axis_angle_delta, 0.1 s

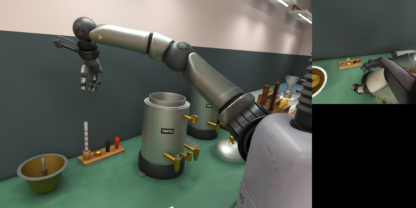R 571 -360 357, 11 25 -96, -12 -96 -26, 42, tips 13 12 104, 20 67 105, 5 67 105, -9 34 56. Base. Camera 289 304 525, 5 -96 -29, -99 -8 7

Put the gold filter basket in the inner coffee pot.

position: 0.0 0.0 0.0; rotation: 0.44 -0.90 -0.06 0.1; gripper: 4.2; index: 0.0 0.0 0.0; middle: 0.0 0.0 0.0; ring: 0.0 0.0 0.0
base: 1.3 1.1 4.3
